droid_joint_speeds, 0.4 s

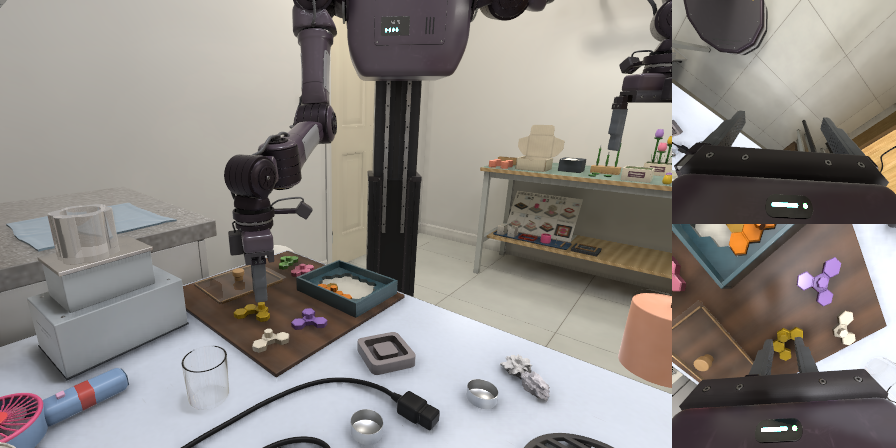R joints 11 -2 9 72 22 -82 40, 493 -289 56, -1 1 -100, 94 35 0, 30. L joints -13 105 -3 116 -68 5 118, 362 422 305, 0 0 -100, 0 100 0, 110. Torso joints 873. Base. Camera 1109 -116 370, -96 -5 -29, -5 100 0

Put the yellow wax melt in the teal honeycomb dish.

[0.01, -0.01, 0.02, -0.04, -0.01, 0.03, 0.00, 0.72, -0.01, 0.00, 0.01, 0.00, 0.00, 0.00, 0.00, 0.00, 0.000, 0.000, 0.000, 0.000]
